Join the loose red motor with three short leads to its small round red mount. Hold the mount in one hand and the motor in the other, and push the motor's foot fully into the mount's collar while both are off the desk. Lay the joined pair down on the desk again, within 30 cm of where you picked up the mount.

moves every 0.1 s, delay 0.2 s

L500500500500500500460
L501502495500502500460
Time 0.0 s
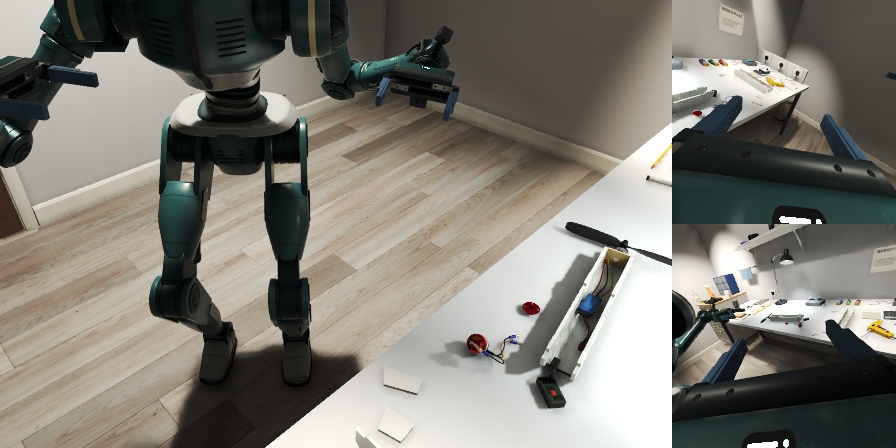C536 R406574428598507482482497402110e332624489 L531600470471508405405490528110e500626573

L502506487500506500460
L504510478501510501460
L505513471501514501464
L506515467501516501500
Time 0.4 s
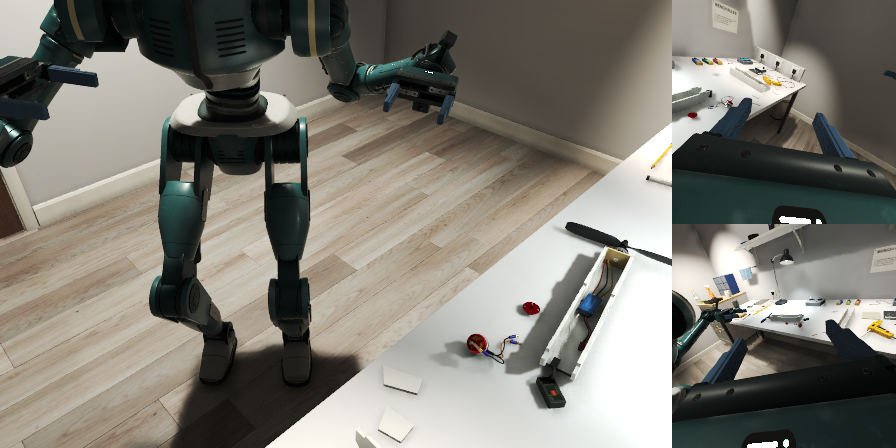C536 R406574428598507482482497402110e332624489 L531602466466508406406490534081e504627571

L506516465501517501500
L507517463502517501500
L508518462502516500500
L509519460503515499500
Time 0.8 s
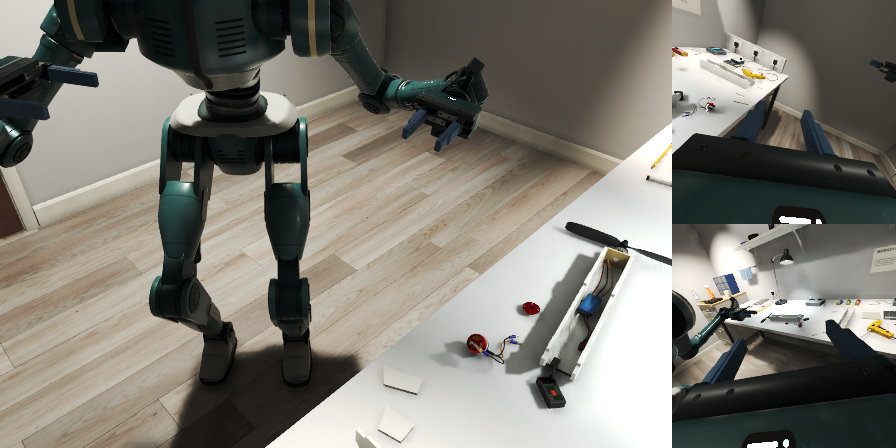C536 R406574428598507482482497402110e332624489 L533608452444508418417487555050e523629559

L509519459503513497500
L510520458504510495500
L511522457505506493500
L512523456506503490500
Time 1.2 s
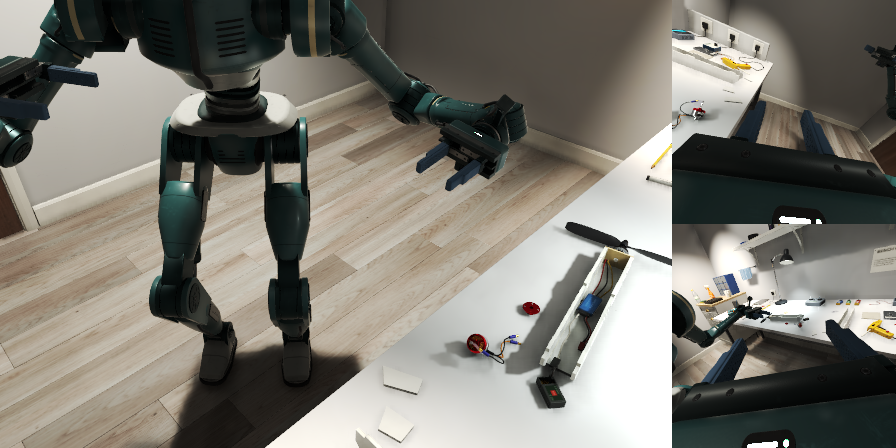C536 R406574428598507482482497402110e332624489 L537617435428512432431487571050e540627539

L512522455506500488500
L512522457506497487500
L513522458506495486500
L513521459506493485500
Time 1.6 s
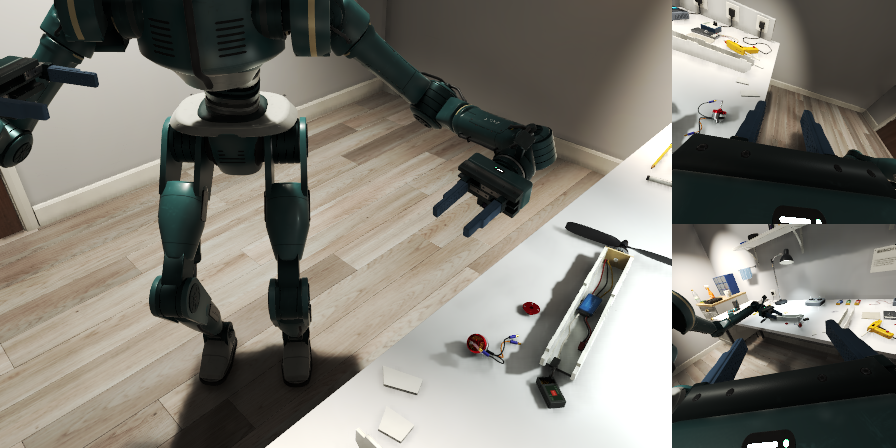C536 R406574428598507482482497402110e332624489 L542626416428528437433490573050e550620520

L512520460506492485500
L511519463506492485500
L512518464506492485500e496493470
L510515469505493488500
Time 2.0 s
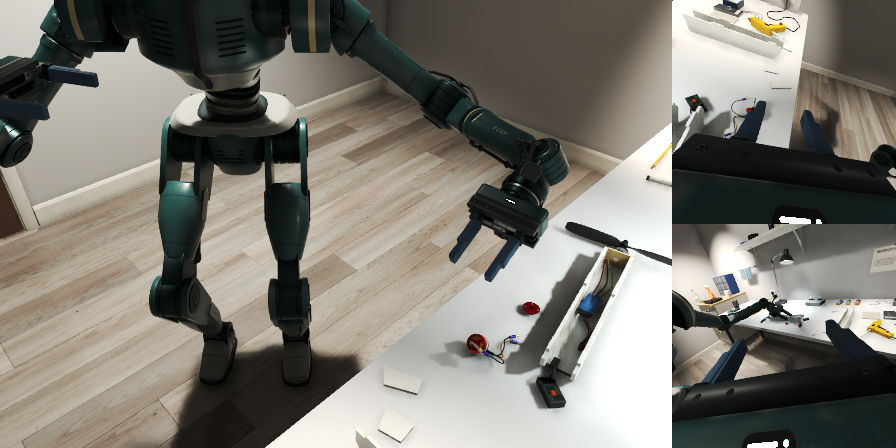C536 R406574428598507482482497402110e332624489 L547635400441548435425499567050e553614507

L506512475503495491500
L504508485502497494500
L501503493
L500500498500499499500
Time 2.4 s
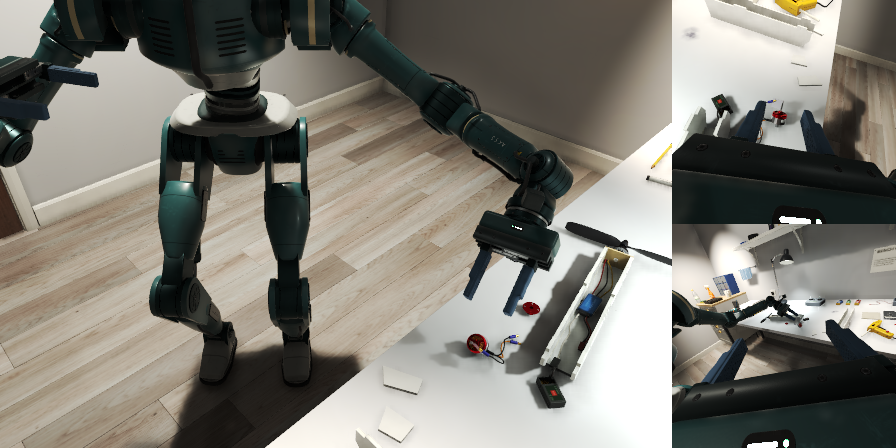C536 R406574428598507482482497402110e332624489 L551641388455561435421508561050e551611495

hold
L499501500
L498507498
L496516495
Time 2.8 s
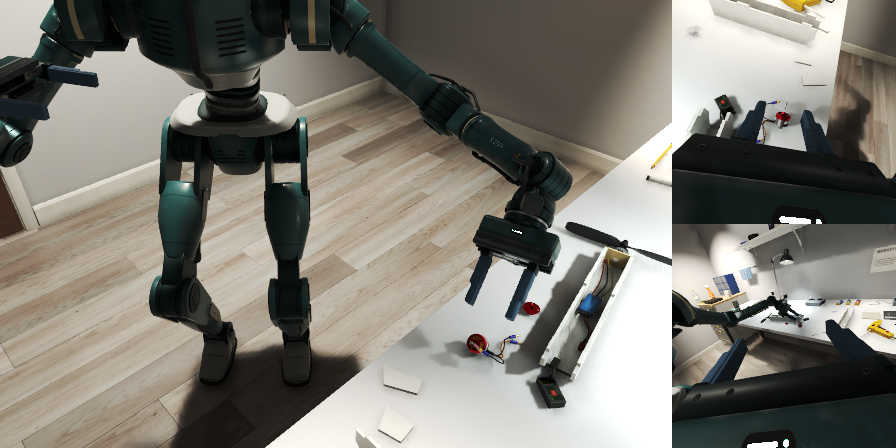C536 R406574428598507482482497402110e332624489 L552642387457562434421509560050e551611494

L495524492
L494528491
L495526492
L496521494
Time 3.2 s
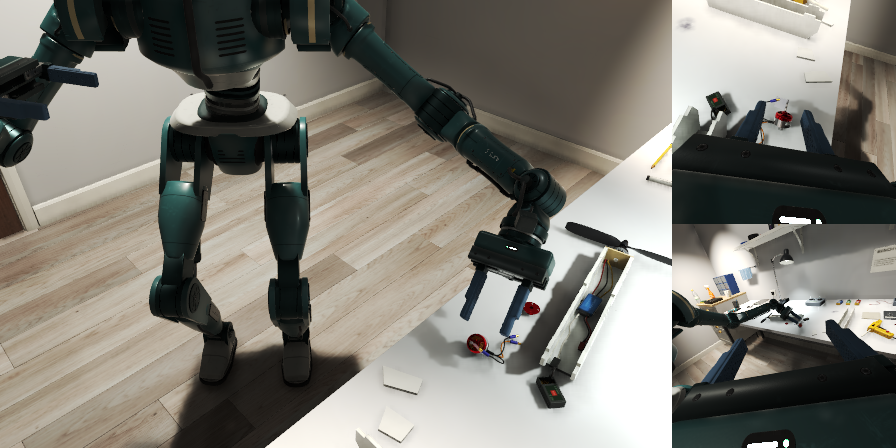C536 R406574428598507482482497402110e333624489 L550649385457562434421508560050e548613492

L498513496
hold
hold
hold
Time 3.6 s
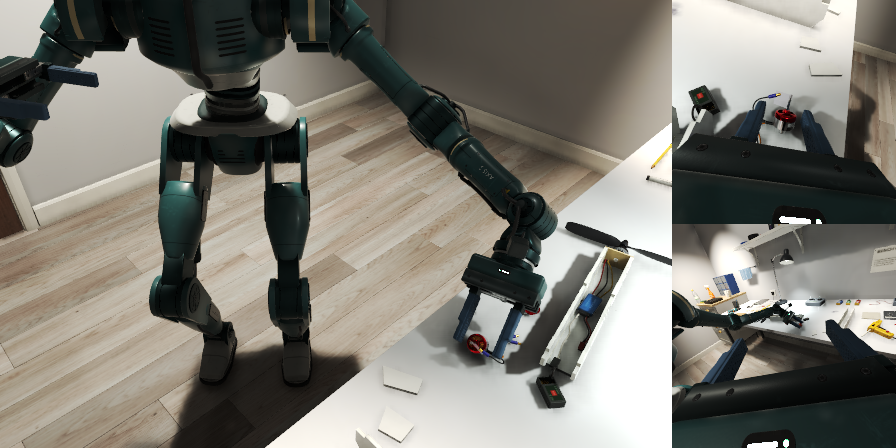C536 R406574428598507482482497402110e333624489 L548657383457562434421509560050e544615488

hold
hold
hold
hold
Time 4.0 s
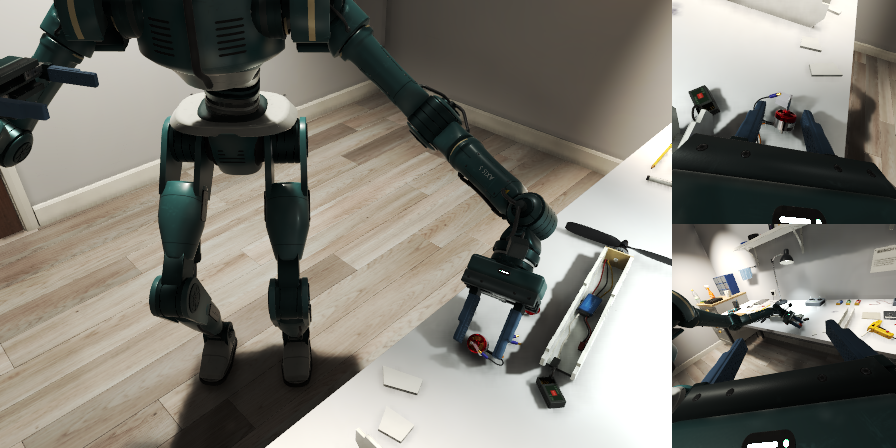C536 R406574428598507482482497402110e333624489 L548657383457562434421509560050e544615488

hold
hold
hold
hold
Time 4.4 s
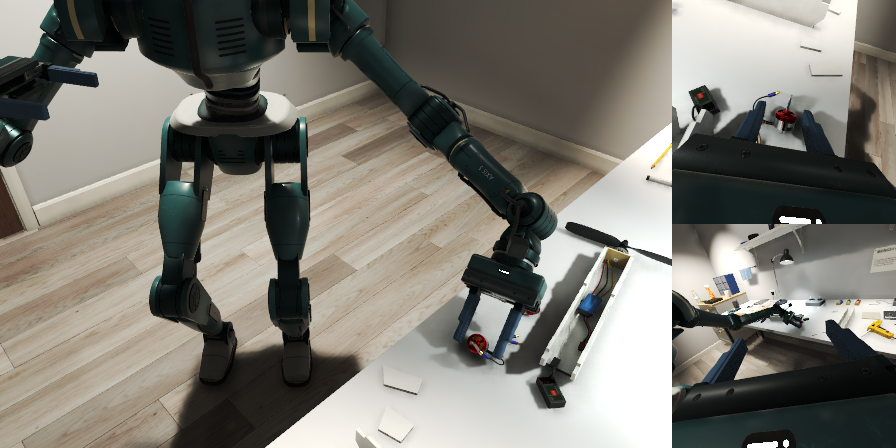C536 R406574428598507482482497402110e333624489 L548657383457562434421509560050e544615488

hold
hold
hold
hold
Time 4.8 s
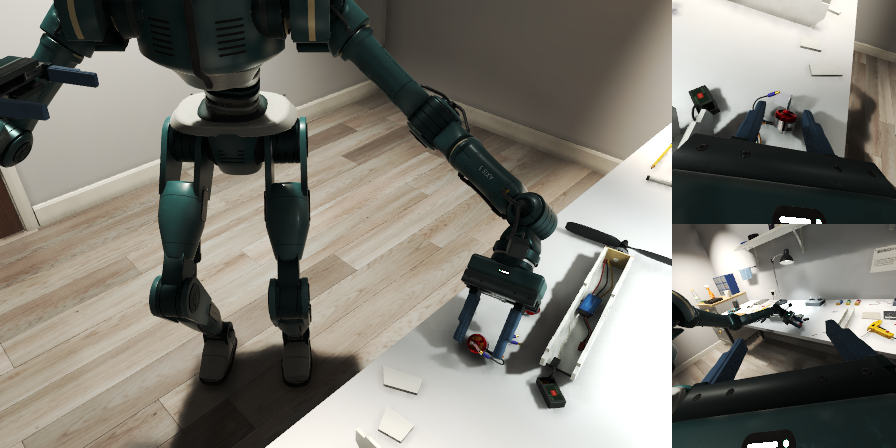C536 R406574428598507482482497402110e333624489 L548657383457562434421509560050e544615488

hold
hold
hold
hold
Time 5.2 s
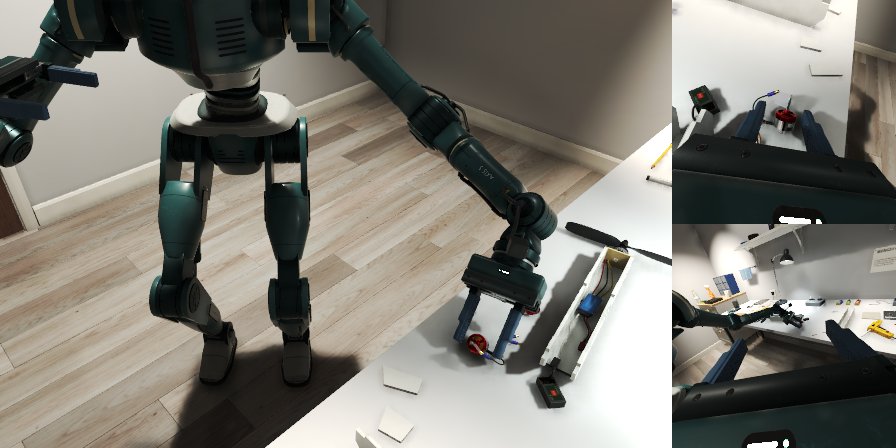C536 R406574428598507482482497402110e333624489 L548657383457562434421509560050e544615488

hold
hold
hold
hold
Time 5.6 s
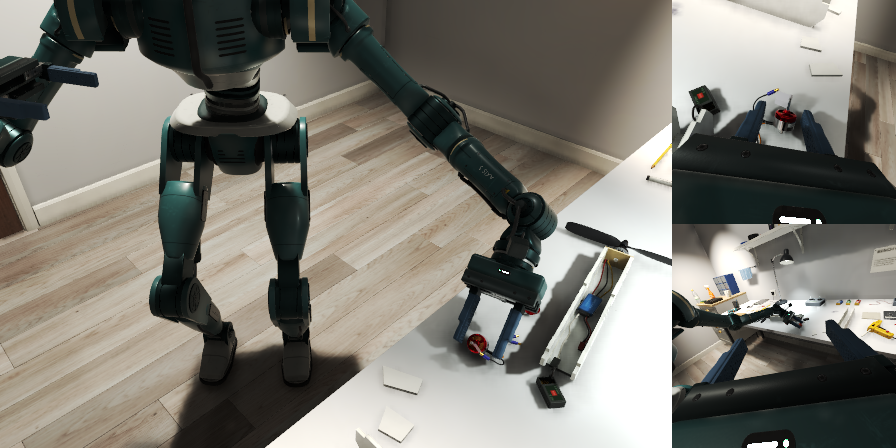C536 R406574428598507482482497402110e333624489 L548657383457562434421509560050e544615488

hold
hold
hold
hold
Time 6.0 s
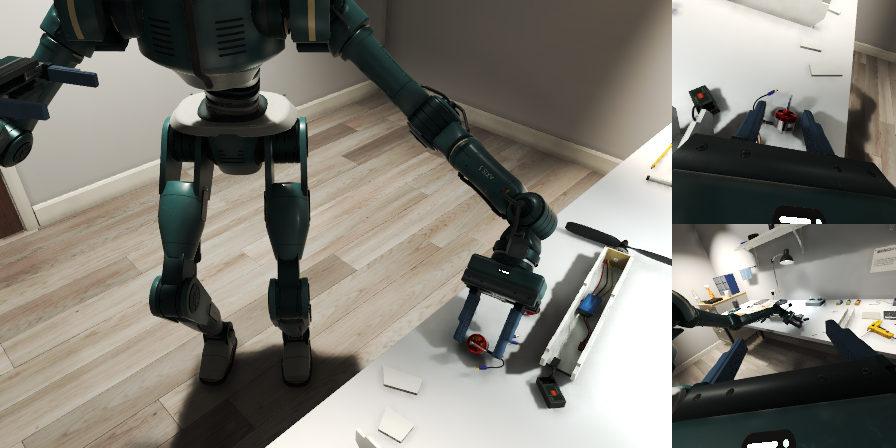C536 R406574428598507482482497402110e333624489 L548657383457562434421509560050e544615488

hold
hold
hold
L500501501
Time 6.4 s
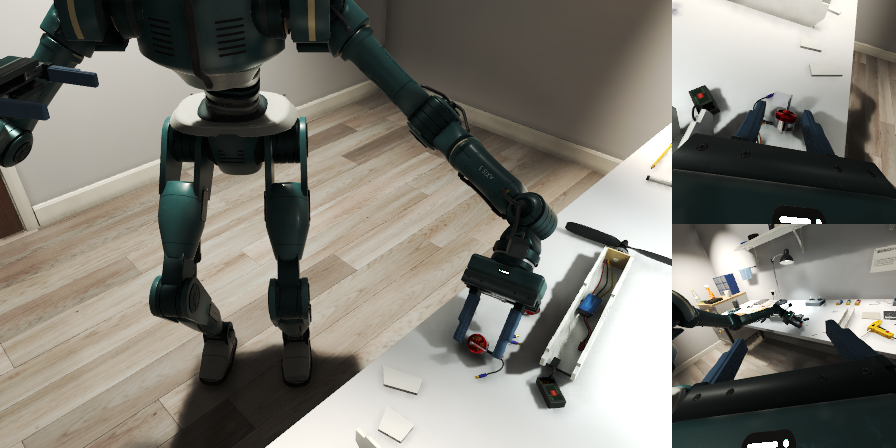C536 R406574428598507482482497402110e333624489 L548657383457562434421509560050e544615488

L499502502500500500460
L500502501500501500460
L500500500500501500460
L500500500500500500464
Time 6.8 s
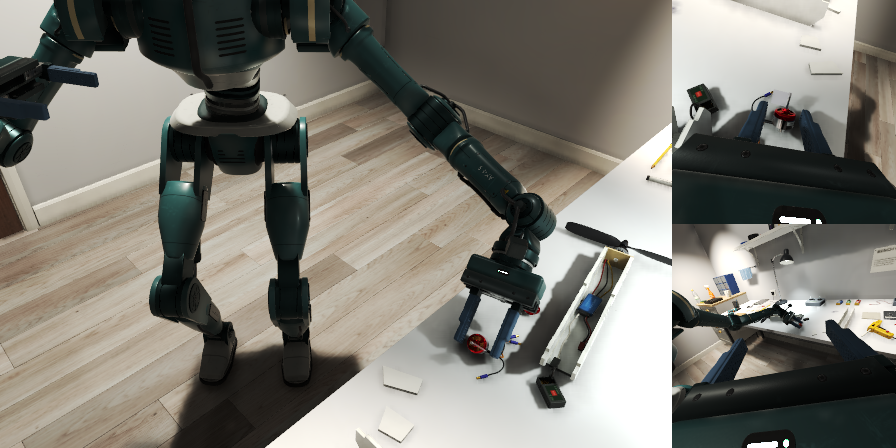C536 R406574428598507482482497402110e333624489 L548657383457562434421509560041e544615489

L500500500
hold
R501501499501500500460 L500499500
R509506495503501501460 L499490501
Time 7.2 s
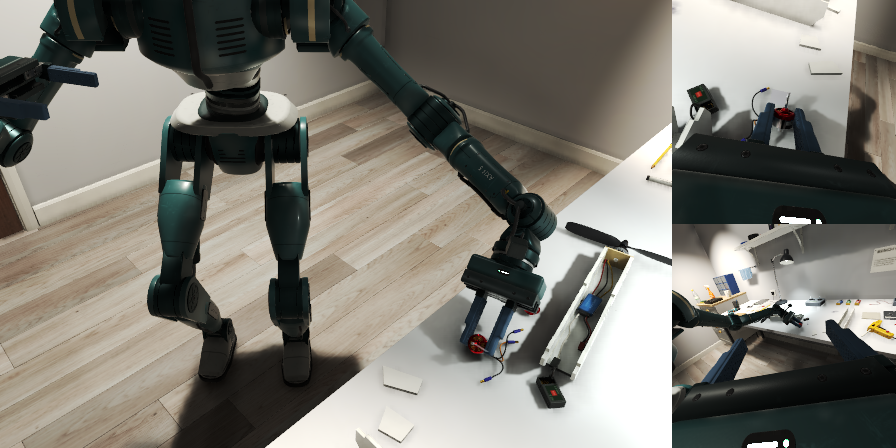C536 R406574428598507482482497402110e333624489 L548657383457562435421509561027e544615488

R518513490506502503460 L499479501
R528520486510503504460 L494468501498502499500
R534525482513504505462 L485465502497504498500
R538528480515504506500 L472471503495507496500e505501510
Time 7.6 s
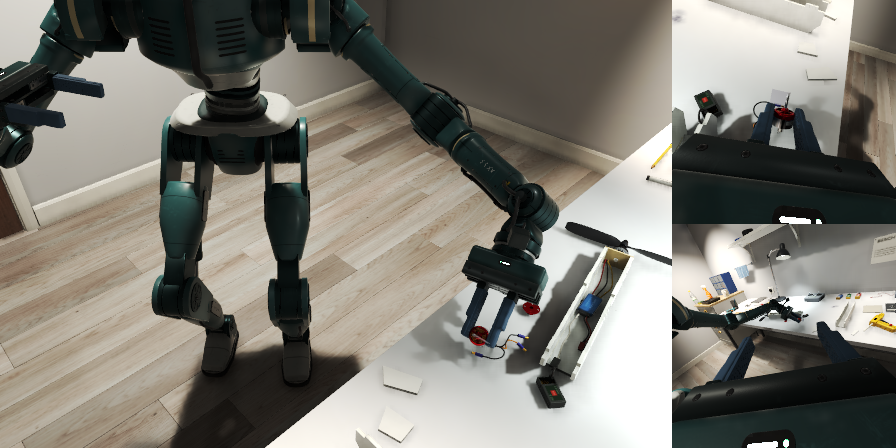C536 R411578425598511481480503402083e333624487 L548651383457562435421509561027e546614490

R539529479515505506500 L460482504492511494500e500508510
R540529479515505506500 L452488505491512494500e497510510
R540528480515505506500 L451489505490512494500
R539528480515505506500 L452490505491513493500
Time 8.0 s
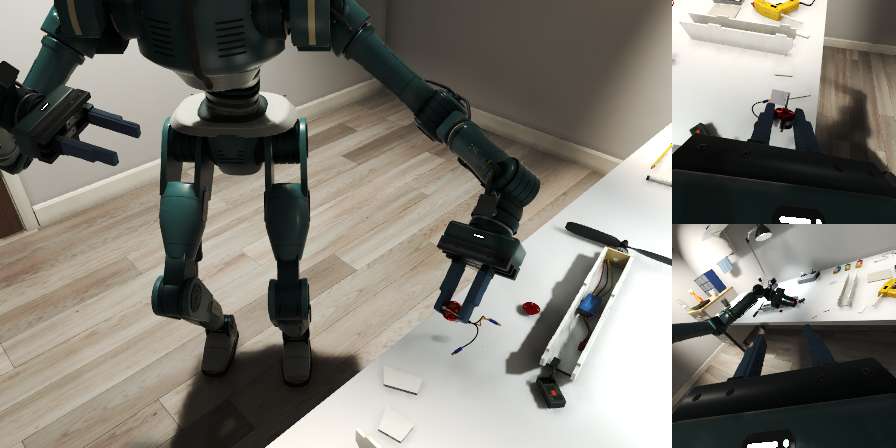C536 R427590417595523478473521406049e340623480 L534641385453559434430520568027e548614494

R540530479515505507500 L451491506491513493500
R539529479515504507500e534495480 L452490505490512493500
R539529480515505506500 L451490506490512493500
R539529480515505506500 L452490506491513493500
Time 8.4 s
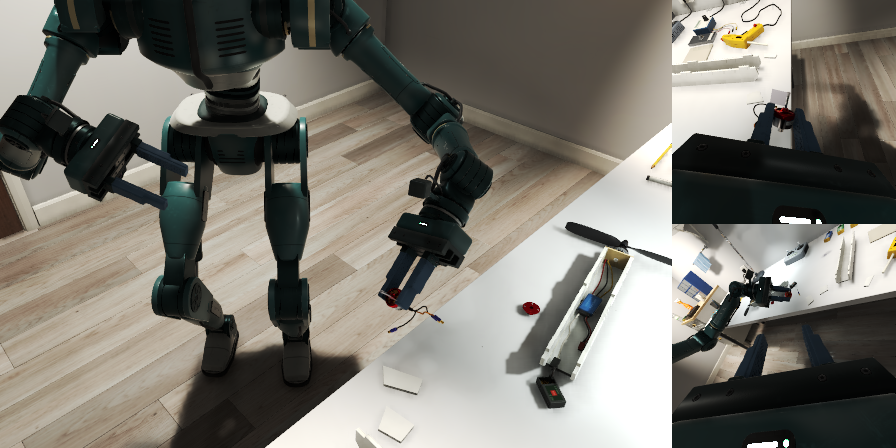C536 R444602408591536479465538415049e350621471 L514636387447555436446536576027e547617496

R539529480515505506500 L453490505491513493500
R538527481514505506500 L454491505491512494500
R536526482513504506500 L458491505492511494500e489507491
R529521486511504505500 L465493504493509495500
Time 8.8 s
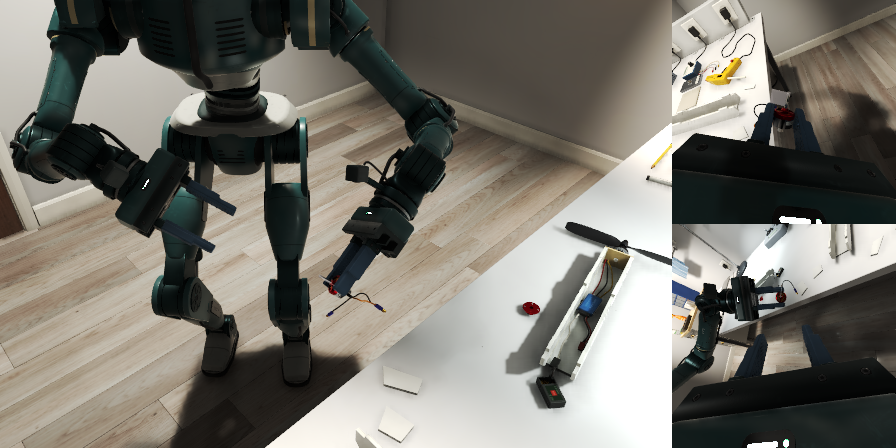C536 R460614399586548483456552427049e366617463 L493632389441553439465552578027e544619494

R522516490509503504500 L475495503495506497500
R512508494 L486497502498503498500
hold
L499500500500501500500
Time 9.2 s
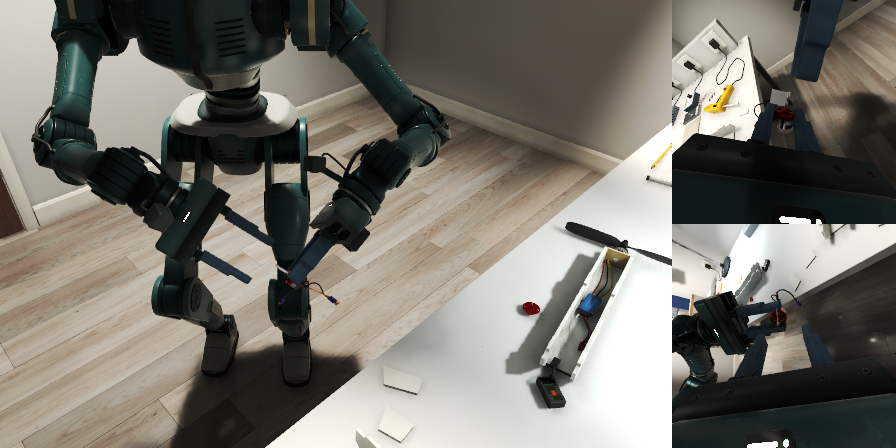C536 R471622394582556487449559438049e380611458 L480630391437551441477560576027e540621491

hold
hold
hold
hold
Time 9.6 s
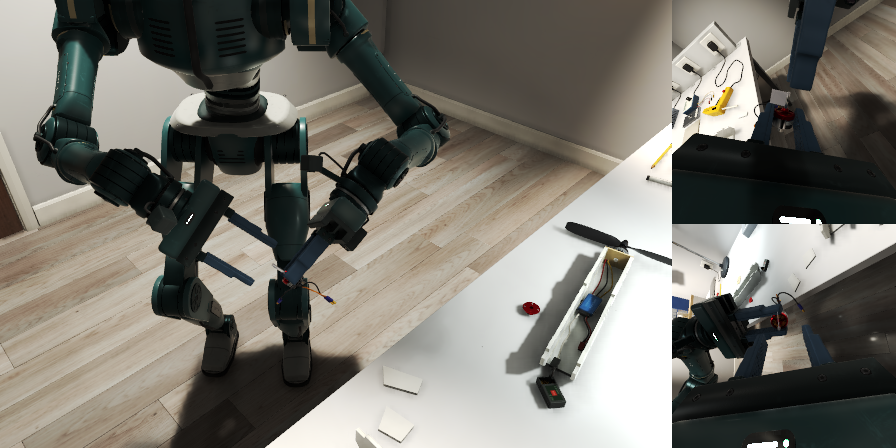C536 R472622394582556487449559438049e381610458 L480629391437551442478561577027e540621490

R509503497501500499500
R518505495501499498500
R521507495
R518508496500499499500
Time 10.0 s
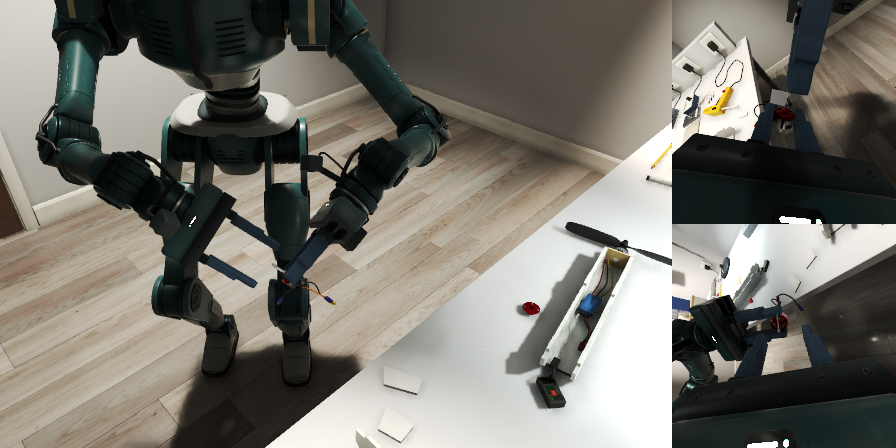C536 R474623393582556487450560438049e382610458 L480629391437551441478560577027e540621490

R516508497
R513508498
R508505499
R502502500
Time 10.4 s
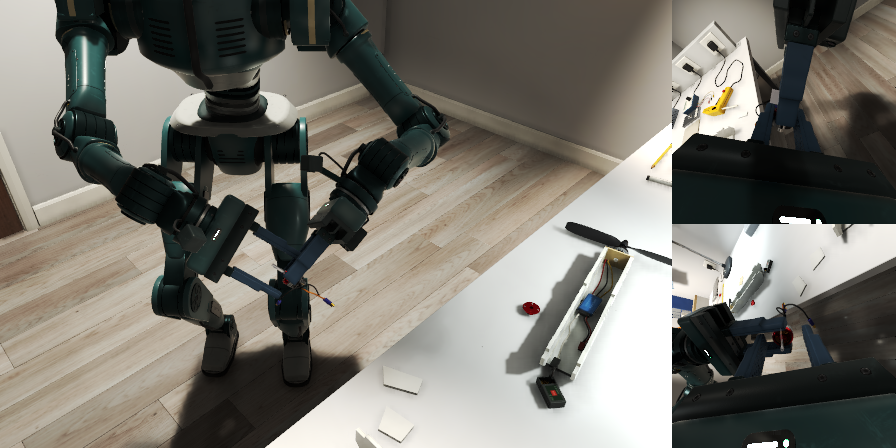C536 R482626391583554489451561438049e390607457 L480630391437551442478560577027e540621490

hold
R499500500500500500460
R500500500500500500460
R500500500500500500460
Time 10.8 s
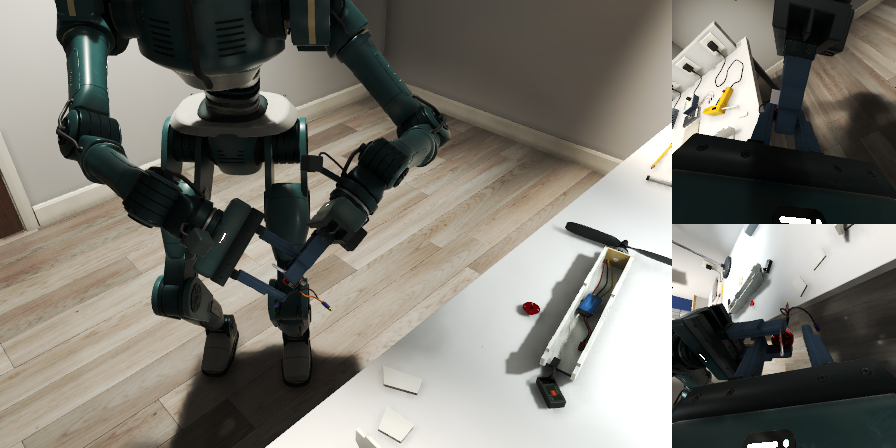C536 R483627391583554488451561437049e392606457 L480629391437551442478560577027e540621490

R500500500500500500462
hold
hold
hold
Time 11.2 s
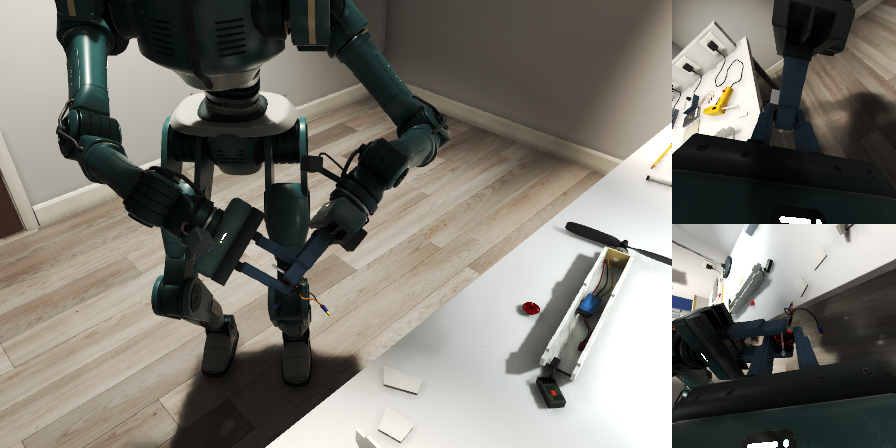C536 R483627391583554488451561437027e392606457 L480630391437551441478560577027e540621490

hold
hold
hold
L501499501
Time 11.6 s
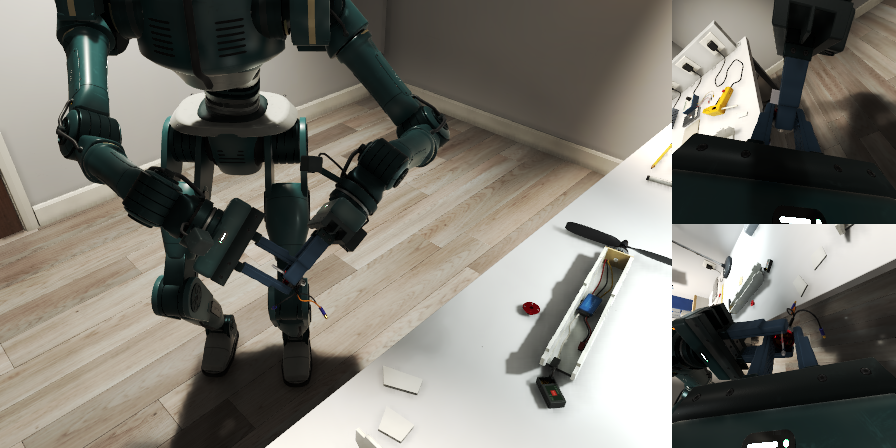C536 R483627391583554489451561437027e392606457 L479630391437551442478560577027e540621490

hold
hold
hold
hold
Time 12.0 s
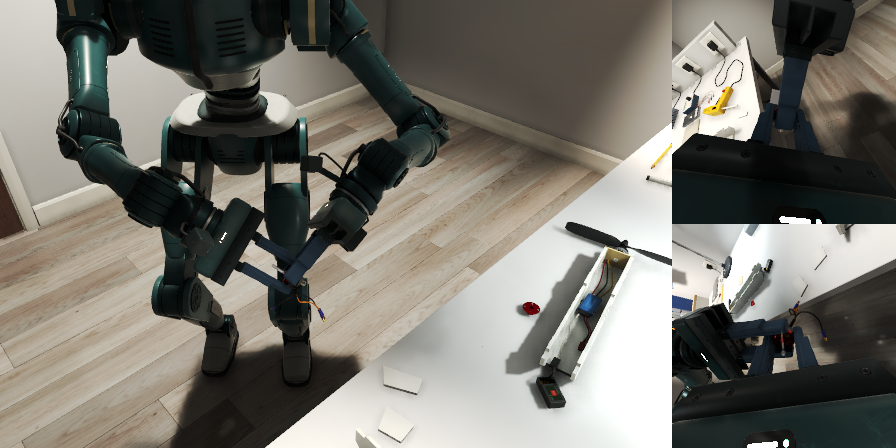C536 R483627391583554489452561437027e392606457 L480630391437551442478560577027e540621490

hold
hold
hold
hold
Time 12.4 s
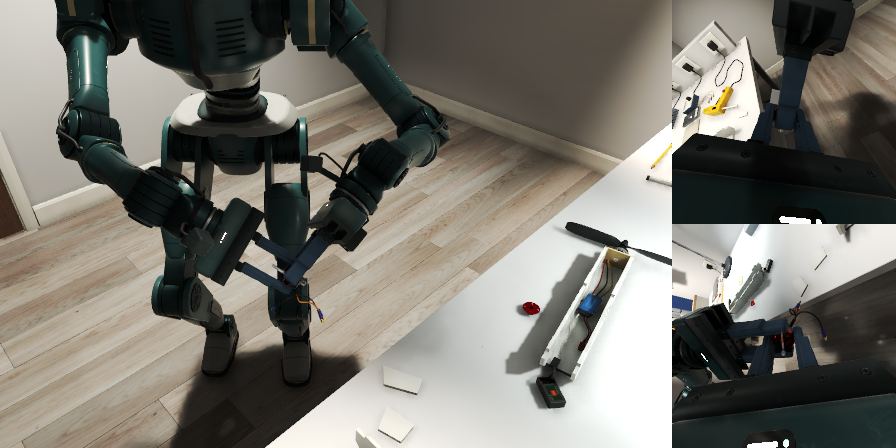C536 R483627391583554489452561437027e392606457 L480630391437551441478560577027e540621490

L500499501500500500523
hold
hold
hold
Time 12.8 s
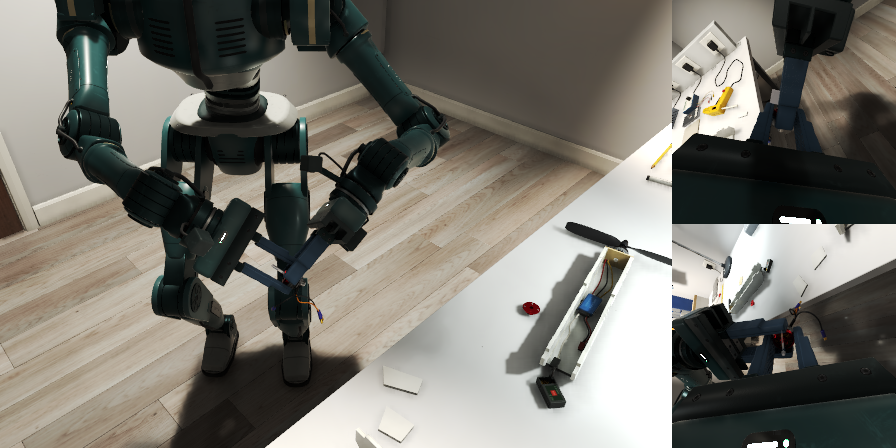C536 R483627391583554488451561438027e392606457 L479629391437551442478560577033e540621490

hold
hold
L502499501
L508494508
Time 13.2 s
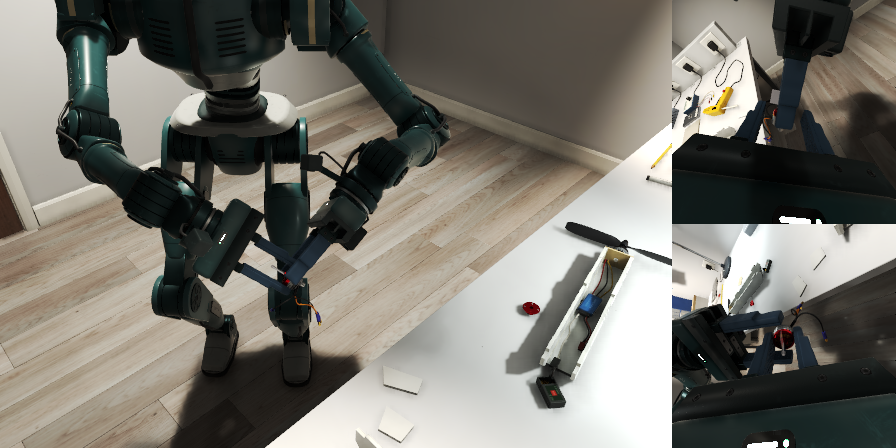C536 R483627391583554488451561438027e392606457 L480629391437551441478560577050e540621490

L517488515500499500500
L529487520501497502500
L538489520503494503500
L544498514505490505500
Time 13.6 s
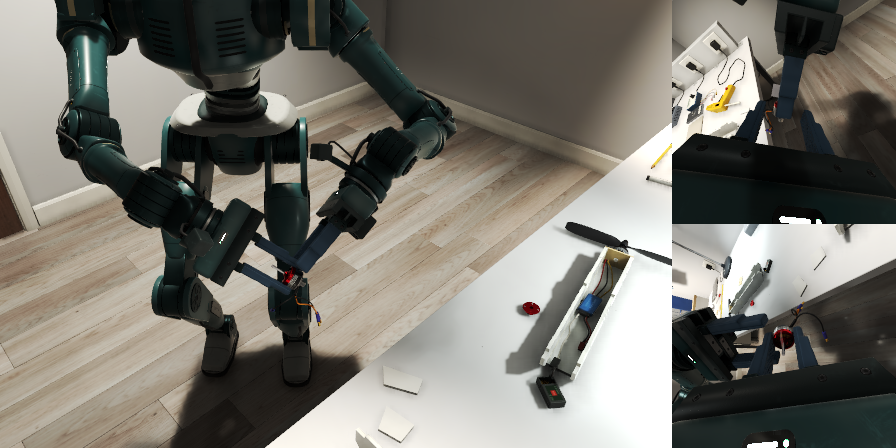C536 R483627391583554488451561438027e392606457 L485626395438551441477560576050e543620493

R500498501 L546506507506486507500e512495528
R501493502497499499500 L546511504507484508500
R502487505494498497500 L547512504507484508500
R502480507491497496500 L548512504507485508500
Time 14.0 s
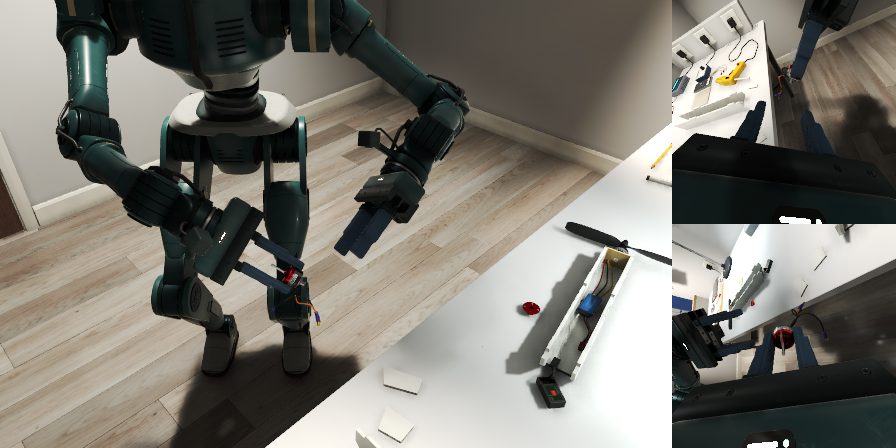C536 R483626391583554488451561437027e392606457 L503626400444551435460552575050e551615506

R501475509490497495500 L546512504507485508500
R502470510488496495500 L547512504507484508500
R503469511487495495500e494507503 L547512505507484507500
R503469511487495494500 L547513505507484507500
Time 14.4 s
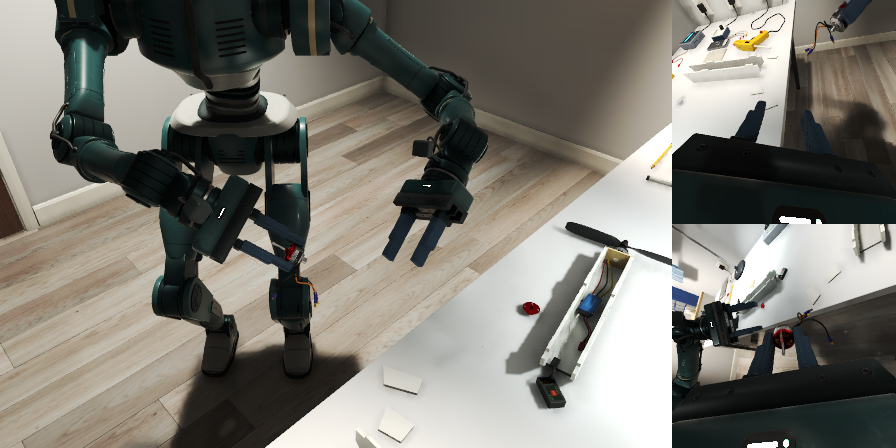C536 R484617395587547485458554428027e388609458 L523631402454552428437538568050e554614515

R503469511487495494500 L547513504507484508500
R502468511487495494500 L547512504507485508500
R503468512487495494500 L547512505507485508500
R503469512487495494500 L547512506507484508500e501498501
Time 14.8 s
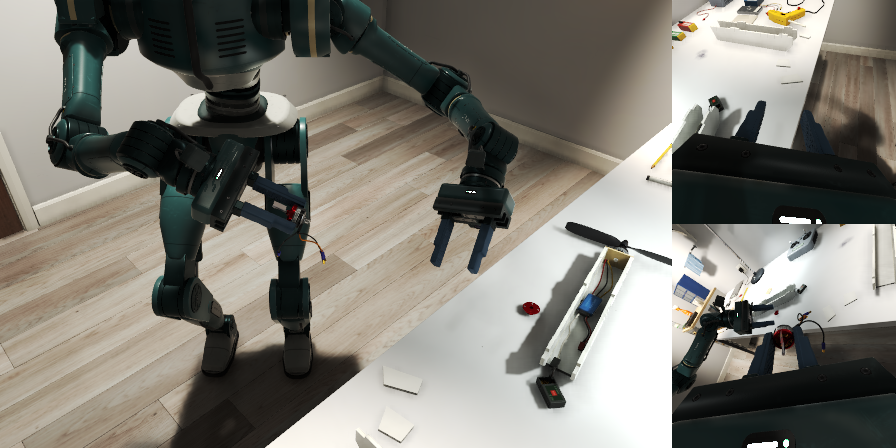C536 R485604400591537483467542415027e385611459 L544636404465555424420524554050e555613520

R503469512487496495500 L547512506507484507500e501498500
R502471510489496495500 L545512505507485507500
R502474509490496495500 L541511505506486507500
R501479508491497496500 L534509504505488506500
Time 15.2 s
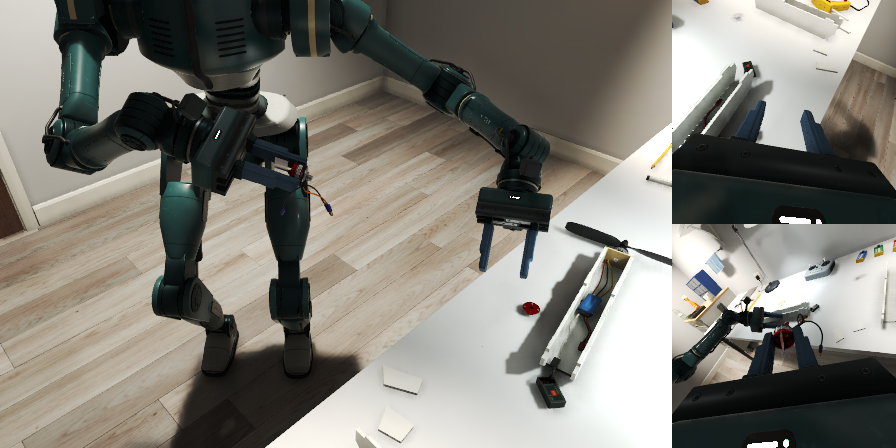C536 R486591405595527483476527407027e384611459 L563641407476559423407509536050e556612521

R501485506493498497500 L525506503504492504500
R500492503 L514504501
L504501500501498500500
R500500500
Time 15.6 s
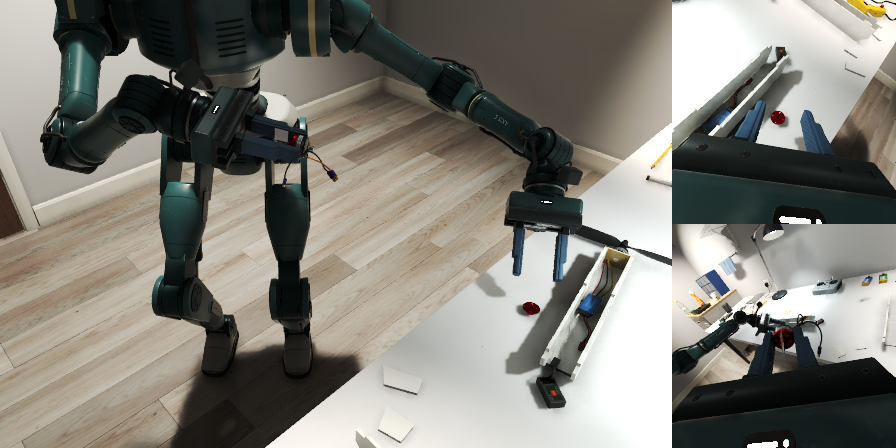C536 R486583408597520484481517403027e383611458 L577645408482563424403500523050e557610519

hold
hold
hold
L500500500
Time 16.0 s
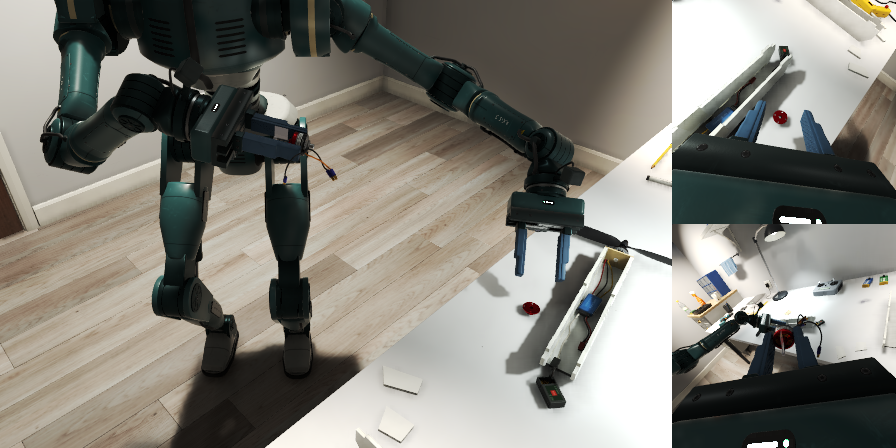C536 R486583408597520484481517403027e383611458 L577645408483563424402500521050e557609519

hold
hold
hold
hold
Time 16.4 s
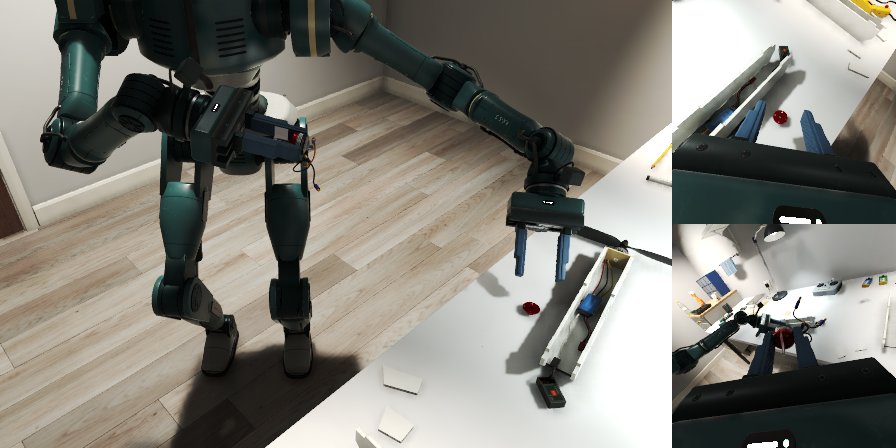C536 R486583408597520484481517403027e383611458 L577645408483563424402500522050e557609519

hold
hold
hold
hold
